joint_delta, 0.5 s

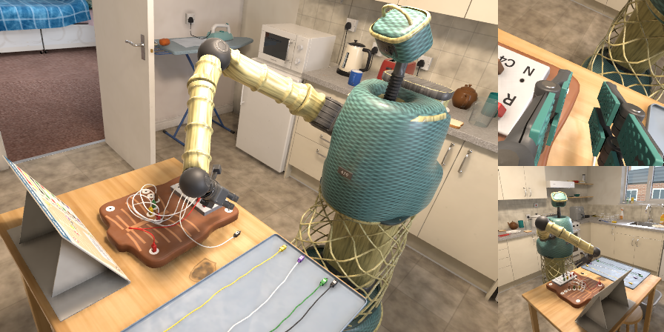R joints 120 28 43 100 -37 -97 32, 596 -179 128, -73 -19 -66, -25 97 0, 31. Torso joints 514. Base. Camera 1241 535 846, -61 -60 -51, -75 65 12

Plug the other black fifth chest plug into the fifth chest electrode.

R410378467377611370458503
